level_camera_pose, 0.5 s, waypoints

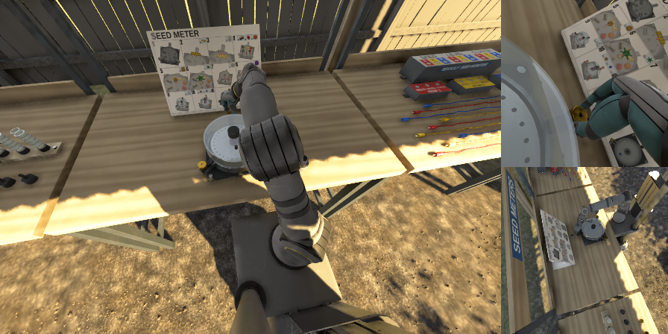R -82 457 540, -2 100 2, -71 -3 70, 11, tips 12 23 104, 12 56 105, 6 37 61. Base. Head -10 58. Camera 520, 0 85 53, 100 0 0
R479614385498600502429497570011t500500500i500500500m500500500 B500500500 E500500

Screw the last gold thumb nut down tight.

R479614385499600502463498593000t508544473i510457469m500500496
